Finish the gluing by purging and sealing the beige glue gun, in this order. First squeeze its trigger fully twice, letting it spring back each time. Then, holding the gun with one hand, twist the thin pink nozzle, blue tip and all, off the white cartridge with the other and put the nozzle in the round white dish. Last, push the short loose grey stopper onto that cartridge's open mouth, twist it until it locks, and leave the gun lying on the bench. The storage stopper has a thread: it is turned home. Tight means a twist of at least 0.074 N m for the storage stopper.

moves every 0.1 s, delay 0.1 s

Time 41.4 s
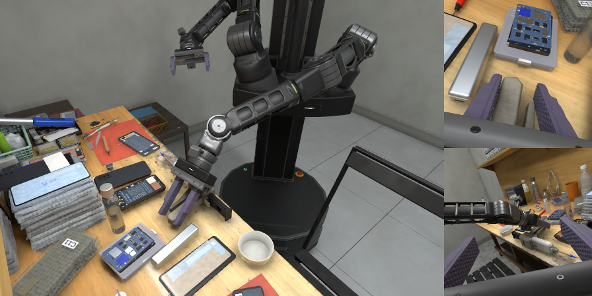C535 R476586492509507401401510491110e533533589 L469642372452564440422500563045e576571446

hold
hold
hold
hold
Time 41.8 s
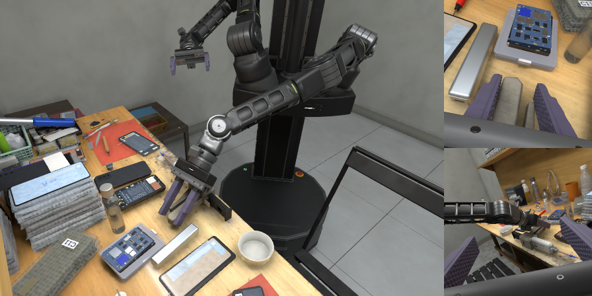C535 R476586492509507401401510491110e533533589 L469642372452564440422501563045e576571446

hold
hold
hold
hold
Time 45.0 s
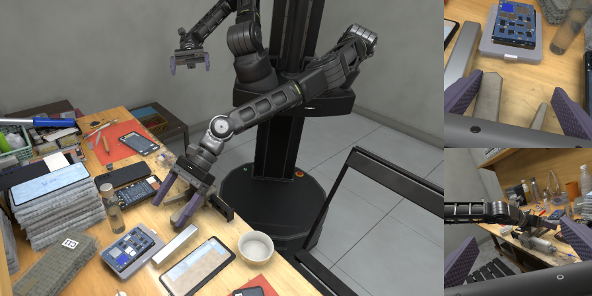C535 R476586492509507401401510491110e533533589 L467642376446564446429501571093e577570444

L502488500
L503481501
L506478502499499500460
L513483503499498501460
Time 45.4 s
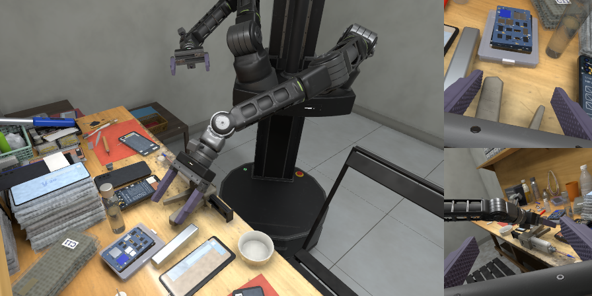C535 R476586492509507401401510491110e533533589 L467637377445564446430500572093e579567443

L519490504499497501460
L523495505499497501460
L522498506499497501461
L517499505499497501500
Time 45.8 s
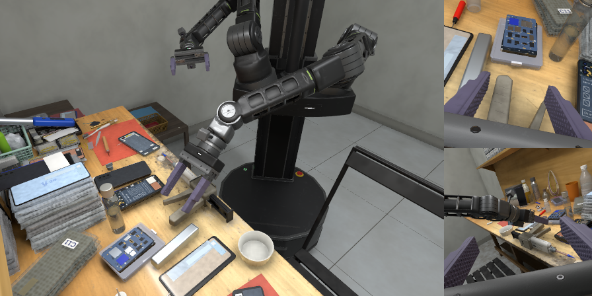C535 R476586492510507401401510491110e533533589 L475632379446562443427501569066e589559437

L511499503499498501500
L506500501
hold
L501499501
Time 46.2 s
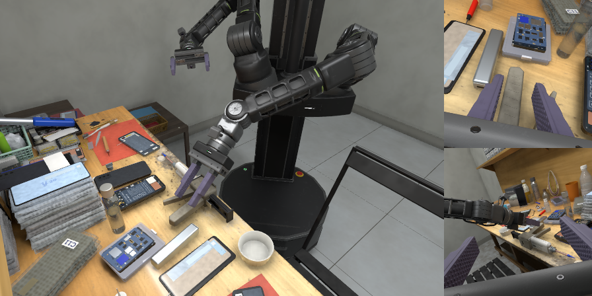C535 R476586492509507401401510491110e533533589 L479632380447561441426501567040e592558436

hold
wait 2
L502502499
L503506499500499500500
L503511499500498500500
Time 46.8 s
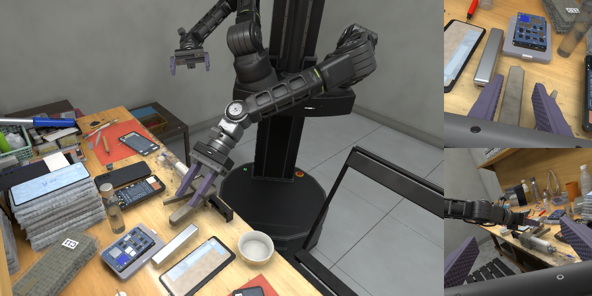C535 R476586492509507401401510491110e533533589 L480633379448561440425501566040e592558436

L503514499
L502514499501499501500
L501511498
L500508499500500500500
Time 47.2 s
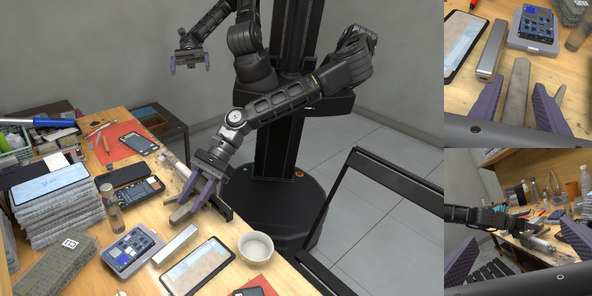C535 R476586492509507401401510491110e533533589 L480639379448561440424499565040e591563436

L500504500
L501502500
hold
hold
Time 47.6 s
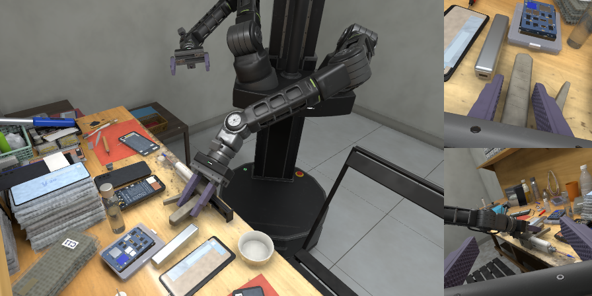C535 R476586492509507401401510491110e533533589 L480641379448561440424500565040e590563436

L501499500500500500460
hold
hold
hold
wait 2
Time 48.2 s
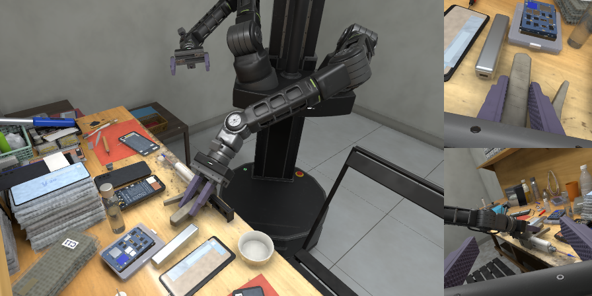C535 R476586492509507401401510491110e533533589 L480641379448561440424500565028e590563436

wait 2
L501498501
L501494501
R502499500500500500460 L502488502
R503495497500499499460 L503480503
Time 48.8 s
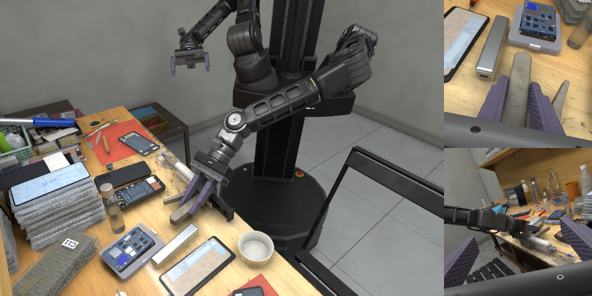C535 R477586492509507401401510491110e533533589 L480639379448561440424500565028e591562436

R504491493501498498460 L505473504
R507485487501496498500 L509470504501499501500
R510479482501494497500 L515470502502499502500
R512472476502492495460 L525472499504498503500
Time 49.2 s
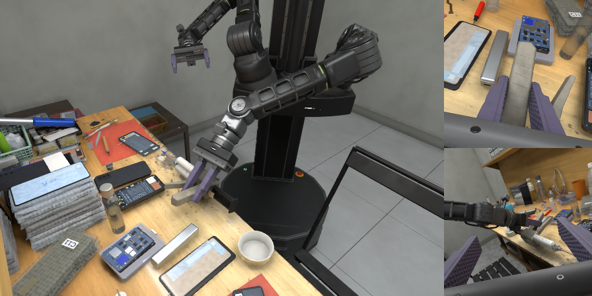C535 R478581487514508401402513487099e532530588 L483628380448560440424499565028e594556435

R514467471502490493460e486484492 L535475495505498504500e539482491
R515463469502490493460e484486492 L542476493505497505500
R516462468503489493500e482486491 L545477492505497505500
R518465467503489493500 L546477492506497505500
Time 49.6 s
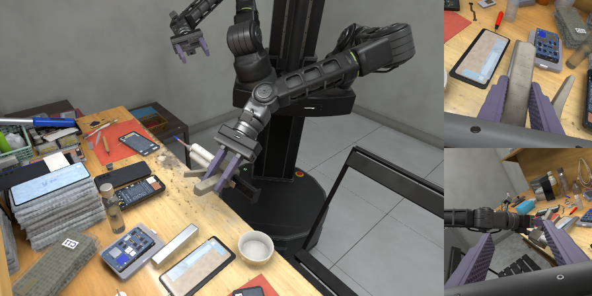C535 R484567474530511405407524473063e526523584 L499617378446561441422490562028e611547432

R520469466503490494500 L546478492506497506500
R523476466505490497500 L548481492507496506500
R527484466506490499500 L548485492507496507500
R531492465508490501500 L549489491507496507500
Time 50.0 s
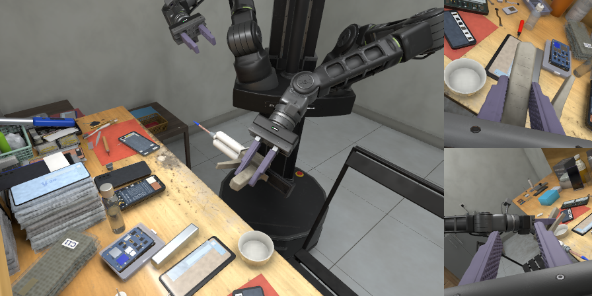C535 R493556459546517413414533461045e517516578 L519609374444561444420478556028e631539434

R534499464509491503500 L550492491508496508500
R535504463510491504500e476483474 L550494492508496508500
R535506464510491505500e475482468 L550495492508496508500
R535506464510490506500e478480461 L550495492508496508500
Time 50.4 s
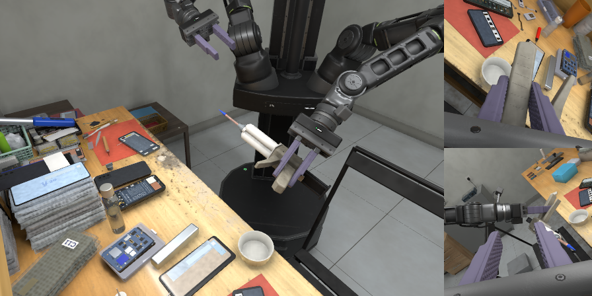C535 R508556443558531425419536453045e506508567 L540606371440560447420463548028e649534441

R535506465510490506500e482480456 L550495492508496507500e520479523
R532506468509492505500e486482457 L544495492507496507500e518485520
R528506472508494504500 L537494493505496506500
R526506475507494504500 L532495495504497505500
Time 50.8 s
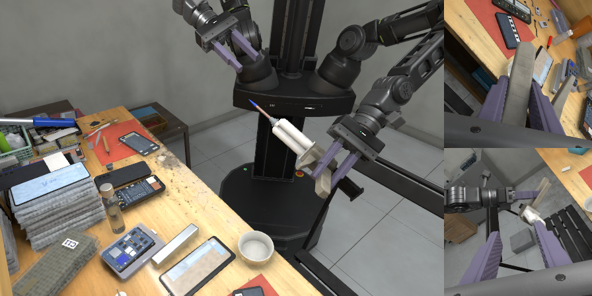C535 R523559428564547439423537448045e498499549 L560604367437559450422451539028e660527450

R526507476506494503500 L525496497504498504500
R523507478505495503500 L516496497503498503500
R518507483503497502500 L506497499501499502500
R512505489502499501500
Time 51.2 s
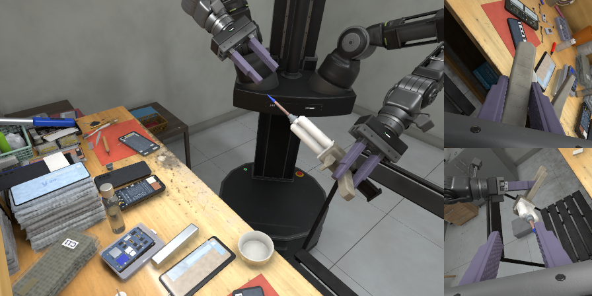C535 R534563417567556450426539445045e496494529 L570603365436558450424445534028e672535454

R507504495
R504502498 L500499502501500500500
hold
hold
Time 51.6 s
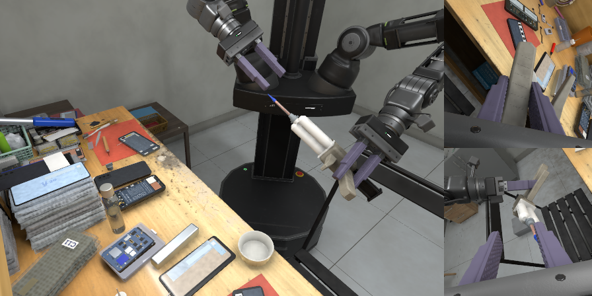C535 R537564415567556451426539445045e496494526 L570603365436558451424445534028e672536454

hold
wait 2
R499499502 L499500501
L498500502
R500499502
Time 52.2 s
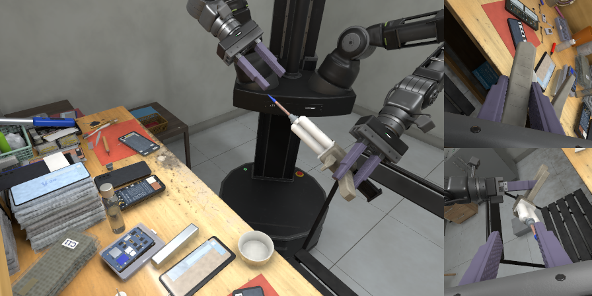C535 R536564415567556451426539445045e496494527 L570604365436558451424445534028e672536454

hold
hold
R499502501498498501495
R497504501495496502500
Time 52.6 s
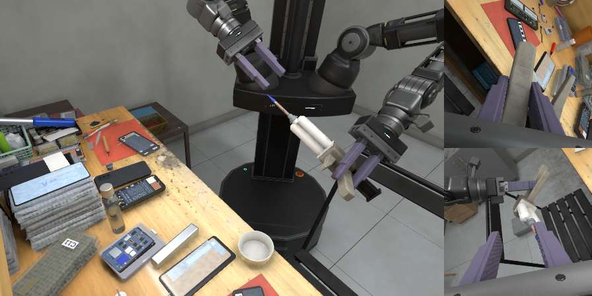C535 R536565415567556451427538444045e496494527 L569604365436558451424445534028e672535453

R495508500492495503500
R494511500490493504500
R495513499489491505500
R496514498489491505492
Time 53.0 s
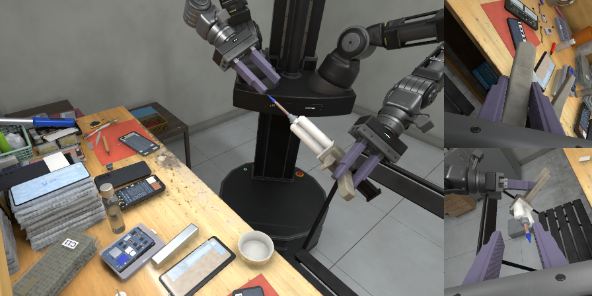C535 R534569415568553450431527433040e496494524 L569603365436558451424445534028e672535454

R502515495491493503500
R509516492494496502500
R517516488497498502500
R522516486
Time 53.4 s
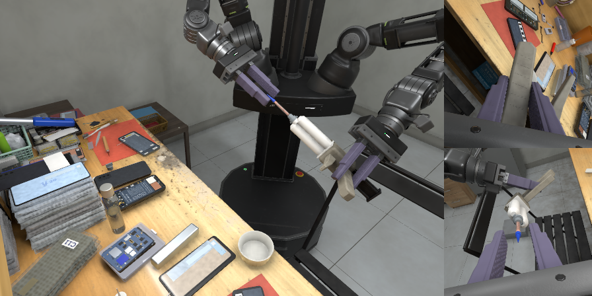C535 R536576411571551451436516425032e496494516 L569604365436558451424445534028e672535454

R522515486
R520513488
R515510491
R510507493
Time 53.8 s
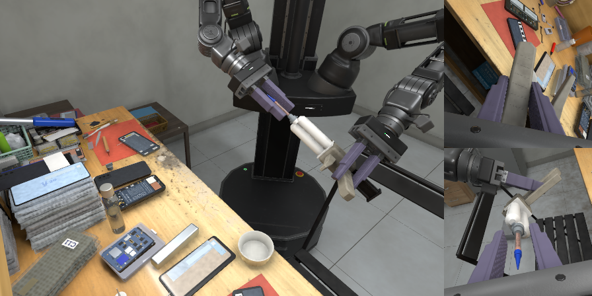C535 R546583405571551451437515424032e498495504 L569604365436558451424445534028e672535454

R507504496
R504502498
hold
R500499501
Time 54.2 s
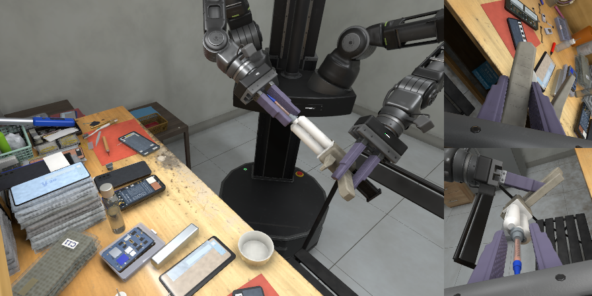C535 R548584403571551451436515424032e498495502 L569604365436558451424445534028e672535454

R500499501499500500468
hold
hold
hold
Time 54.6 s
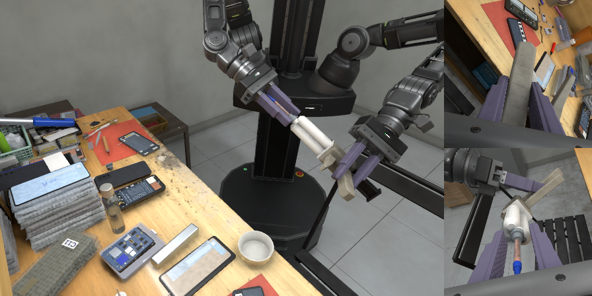C535 R548584403571551451436515424027e498495502 L569604365436558451424445534028e672535454

hold
hold
hold
hold
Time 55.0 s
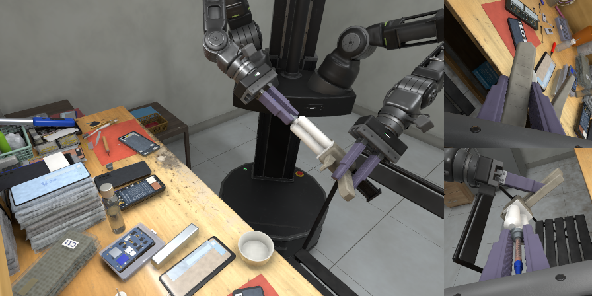C535 R548584403571551451437515424016e498495502 L569604365436559451424445534028e671535454

R500499501498499501500 L500498501500500501500
R500499501486490510500
R500500501472480520500
R499499501466475524500
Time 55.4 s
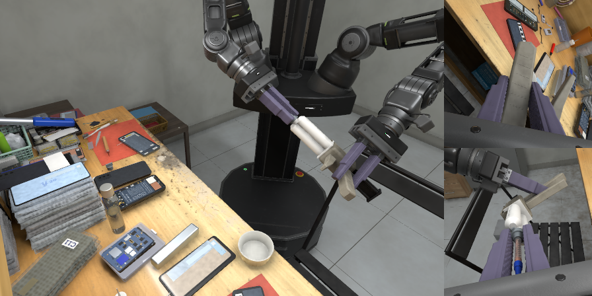C535 R548584403570551451449488415016e498495502 L570603365436558450424445534028e672535454

R500499502465475524500
R500499502465475524500 L499499502501501500500
R500499501465475524500
R500499501465474525500
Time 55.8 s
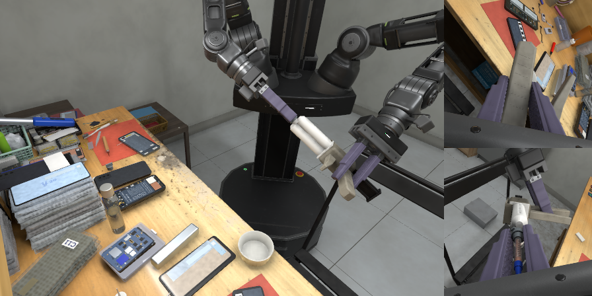C535 R548584403571551451496433426016e498495502 L569603365436558451424445534028e672536453

R500500501465474525500
R500500501465475524500
R500500501468477523500
R500499501480485515500
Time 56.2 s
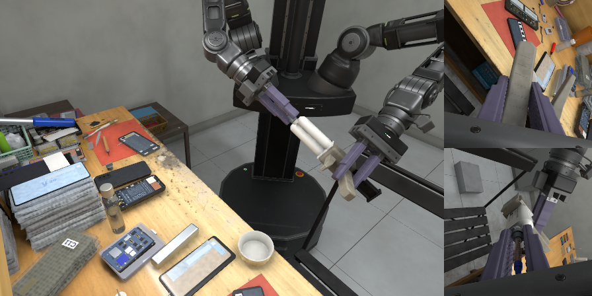C535 R548584403570551451545414475016e497495502 L569603365435558451424445534028e672536453

hold
hold
hold
R499498502
R497497503
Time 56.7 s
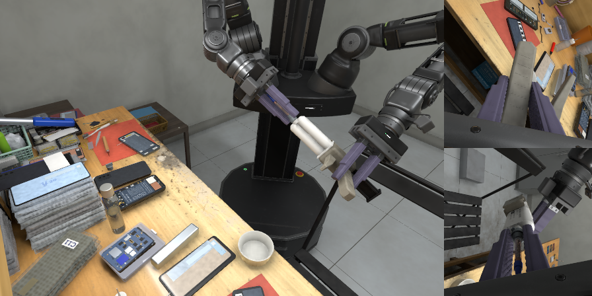C535 R548584403571551451550415482016e497495502 L569603365435558451424445534028e672536453

R492495505501502498500
R487493507502504497500
R481492509503507495500
R478491509505510492500
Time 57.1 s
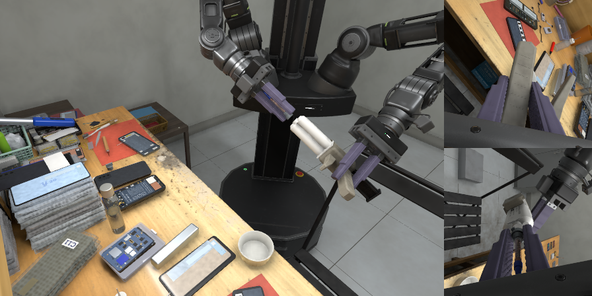C535 R544582405570550449546414478016e496494507 L569603365435558451424445535028e672536453

R480494504506512491500
R484500499506514491500
R490506493506514490500
R495511489506513490500
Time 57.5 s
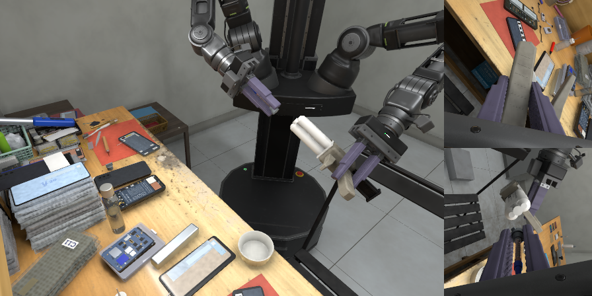C535 R536581406566546440528411463016e496494510 L569603365435558451424445534028e672536453

R496513487505513491500
R496513487505514491500 L500499501
R496512488506514491500
R497513487506514491500
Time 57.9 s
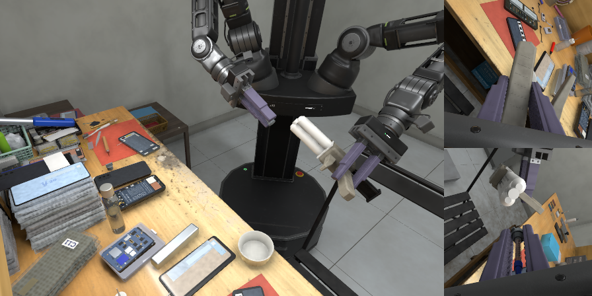C535 R534586401560542432509412453016e495495505 L569603365435558451424445535028e672536453

R497513487506514490500
R496513487506514490500
R495513488506514491500
R496513488505514491500
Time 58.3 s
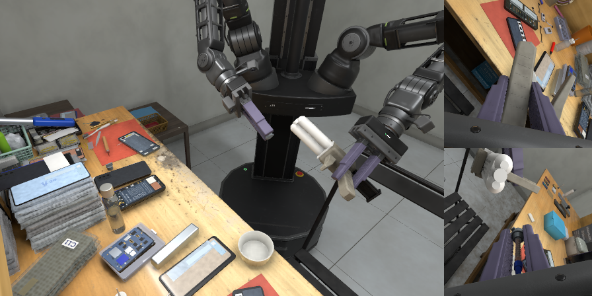C535 R532593394550541424483419444016e496498496 L569603365435558451424445534028e672536453

R496513488505514491500
R496513488506514491500
R496514488506514490500e508505482
R496514488506514490500
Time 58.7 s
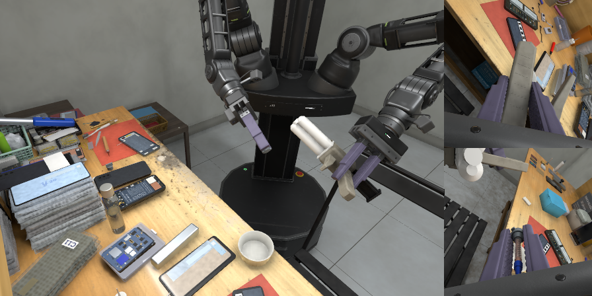C535 R531598389541542419463427443016e497499490 L569603365435558451424445534028e672536453

R496513488506513491500
R495513488506513491500
R495514488506514491500
R496514488506514491500
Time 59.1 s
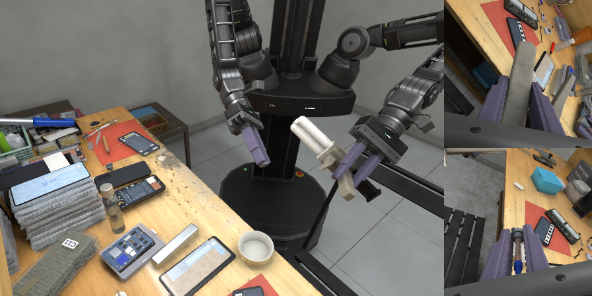C535 R529606382529545416439441448016e501503481 L569603365435558451424445534028e672537453

R496513489505514491500
R496514489506514490500
R496514489506514490500e518505483
R497515489506513490500e541503481
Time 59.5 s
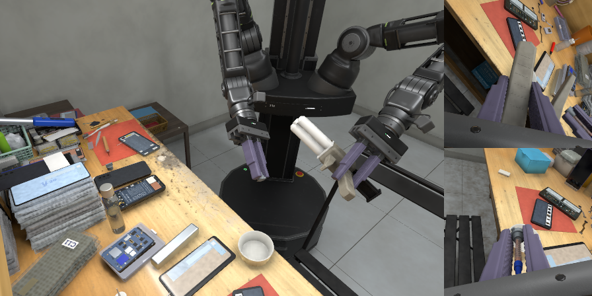C535 R527611377519549415423454456016e503505476 L569603365435558451424445534028e672537453

R497514489506513491500e559503482
R496512488506514491500e562506485
R495511488506515491500e556510488
R496512488505514491500e547513489
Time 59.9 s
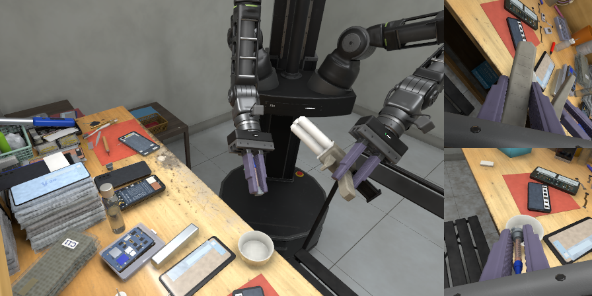C535 R526619372511555417410471469016e524507469 L569603365435558451424445534028e672536453

R496512489505513492500e535514491
R496512491505512492500e524513492
R497510494504510494500e514510494
R498506496503506496500e507506496
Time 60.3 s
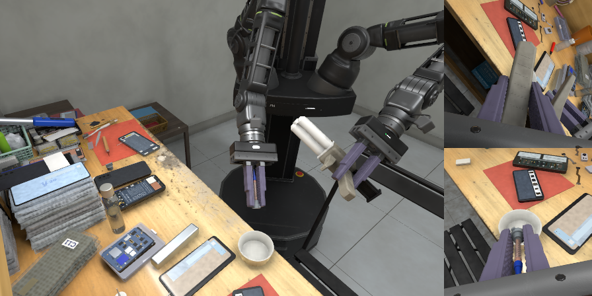C535 R524624367502561421402485486016e539512465 L570604365435558451424445534028e672536453

Re503503498
R499500501500501500500
hold
hold
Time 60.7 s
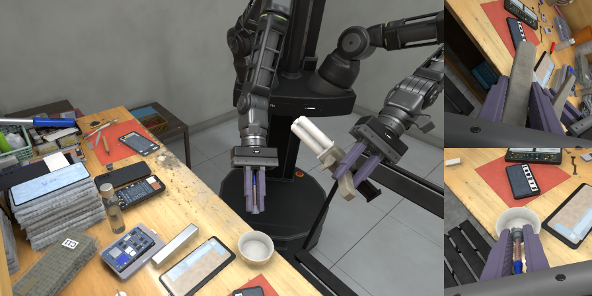C535 R524626365499563422401489492016e542514464 L569603365435558451424445534028e672536454

R500502497
R500506492e501509492
R500510486e507516488
R499514481500500499500e512523485
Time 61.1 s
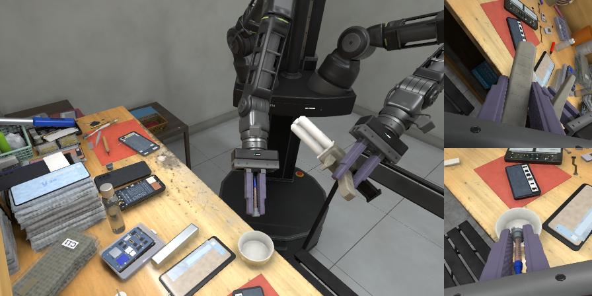C535 R524628364499563422401489492016e542516462 L569603365435558451424445534028e672536453

R500516479e512526485
R501516480e509525486
R500514485500500500500e505521488
R499512489e501517491
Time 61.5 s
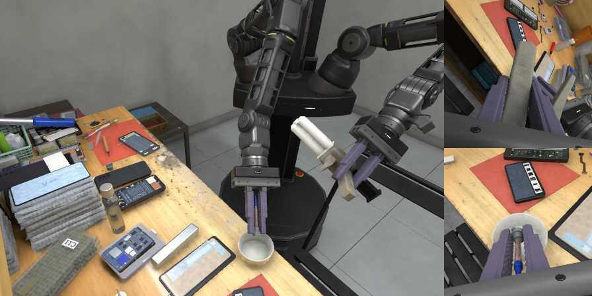C535 R524636353500563422401489492016e547528455 L570603365435558451424445534028e672536453

R499511493
R500510495
R500507497
R500505498500500500510
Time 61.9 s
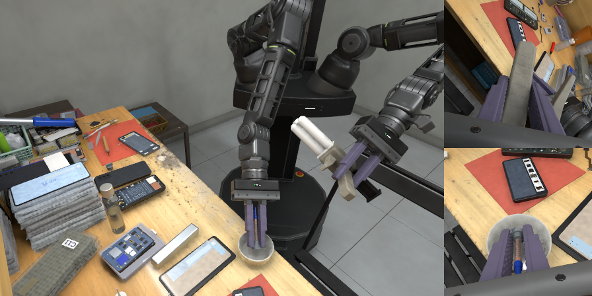C535 R524641350500563422401489492016e547533453 L569603365435558451424445534028e672537454

R500501499500500500509
hold
hold
hold
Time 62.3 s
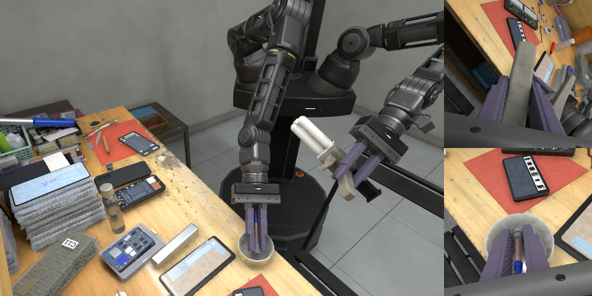C535 R524642349499563423401489492019e547534452 L570603365435558451424445534028e672537454

hold
hold
hold
R499494502
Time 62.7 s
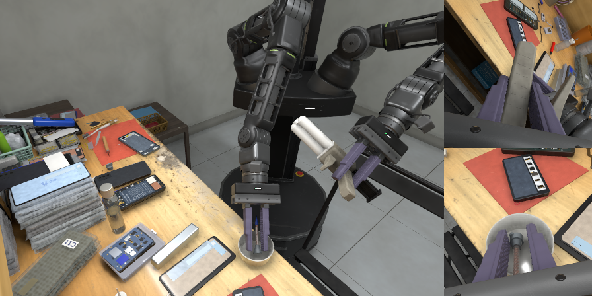C535 R524642349499563423401489492025e547534452 L570604365435558451424445534028e672537454

R499488504
R499480506
R496475508501501499511
R488475512502503498500
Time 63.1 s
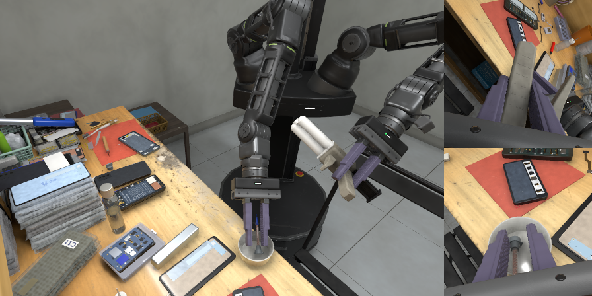C535 R524637351499563423401489492025e546529454 L569604365435558451424445535028e672537454

R478480518505505498500
R467486524507508496500 L499499502500499500500
R459492529509510495500
R456494531510510494500 L499498501
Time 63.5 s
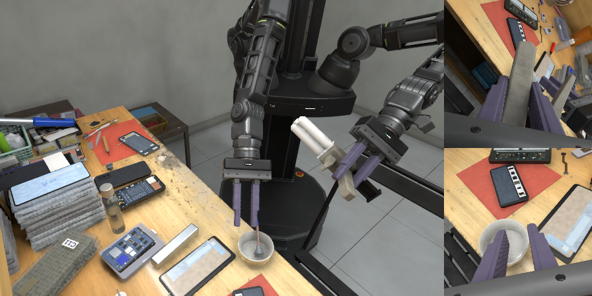C535 R515628358496568427400493499032e537517460 L570604365435558451424445534028e672536454

R456495531511510494500
R455495531511511495500
R456494531510511495500
R456494531510511494500
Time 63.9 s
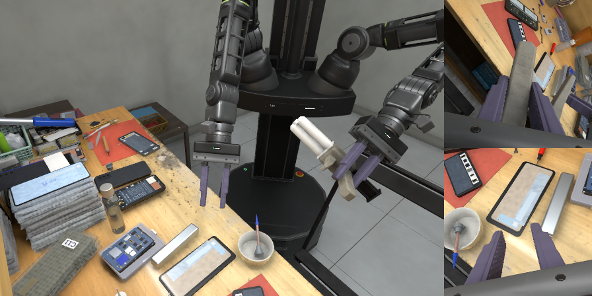C535 R494626373491580441401501517036e507508471 L569603365436558450424445534028e672535454

R456493531510511494500e449500526
R456493531510511494500
R458495531510511494500
R457499531510510495500
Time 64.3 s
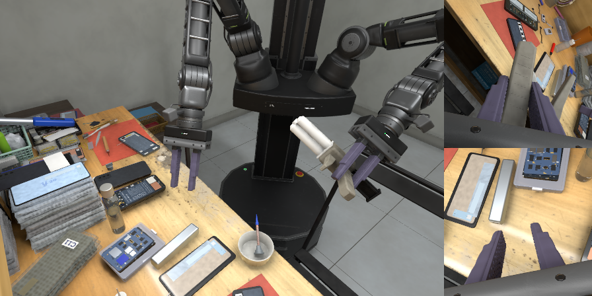C535 R477623384489588453405505532036e492508480 L569603365436558450424445534028e672535454

R458502531509509495500e476508513
R458505531509509495500e475511512
R457507531509510496500e476513510 L500499502
R458508530508509496500e478514508
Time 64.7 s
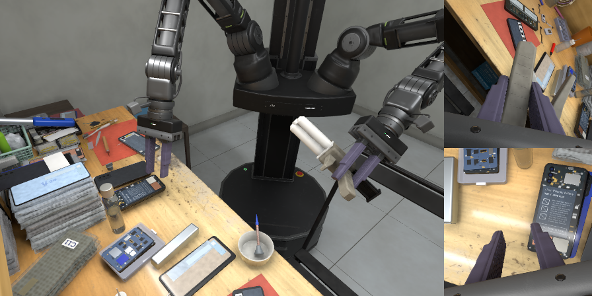C535 R458624397490594468411506546036e482510486 L569603365436558450424445534028e672535454

R458508531508509496500e478516508
R458508531508509495500e480517506
R458508531508509495500e480519505
R458507530508509496500e481521503
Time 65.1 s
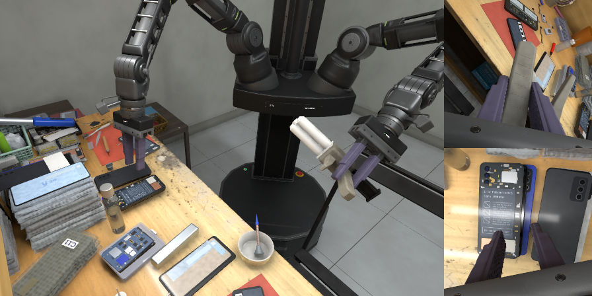C535 R439627411493598481419506559036e472517490 L569604365436558450424445534028e672535454

R459507530508509497500e481523503
R461507529508508497500e482524501
R464506527507508496500e484525499
R473505520505506497500e487523500
